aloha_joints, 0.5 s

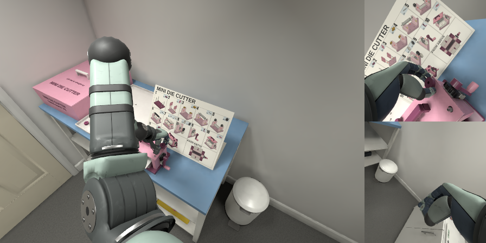R joints 148 23 -52 119 -48 -7 -61, 393 -412 243, -1 0 -100, 94 35 -1, 0, tips 18 37 68, 15 38 104, 5 37 62, -9 34 56. L joints 145 51 -56 122 -38 22 -58, 295 495 122, 0 0 -100, -95 -30 0, 22, tips 12 -22 104, 20 -58 105, 6 -56 106, -9 -34 55. Torso joints 840. Base. Head 54 46. Camera 101 65 754, 41 57 -72, 81 -58 0
[2.534, 0.882, -0.986, 2.134, -0.660, 0.391, -1.017, 0.28, 0.012, -0.022, 0.104, 0.020, -0.058, 0.105, 0.006, -0.056, 0.106, -0.009, -0.034, 0.055, 2.576, 0.405, -0.900, 2.083, -0.832, -0.117, -1.058, 0.00, 0.018, 0.037, 0.068, 0.015, 0.038, 0.104, 0.005, 0.037, 0.062, -0.009, 0.034, 0.056, 0.840, 0.000, 0.000, 0.000, 0.948, 0.799]

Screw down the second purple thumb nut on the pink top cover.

[2.418, 0.939, -0.996, 1.811, -0.901, -0.231, -1.507, 0.07, 0.013, -0.030, 0.103, 0.019, -0.053, 0.104, 0.005, -0.051, 0.104, -0.009, -0.034, 0.052, 2.576, 0.406, -0.901, 2.083, -0.833, -0.117, -1.059, 0.00, 0.019, 0.037, 0.067, 0.014, 0.039, 0.104, 0.005, 0.037, 0.062, -0.009, 0.034, 0.056, 0.840, 0.000, 0.000, 0.000, 0.947, 0.799]
